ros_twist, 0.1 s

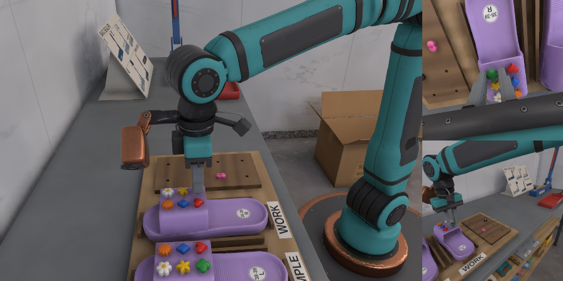R 650 129 113, 0 0 -100, 13 99 0, 20. Camera 742 639 512, -20 -84 -50, -97 23 0

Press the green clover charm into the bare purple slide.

twist: {linear: {x: -0.002, y: 0.002, z: -0.062}, angular: {x: 0.00, y: 0.00, z: 0.00}}
gripper: {position: 0.000}
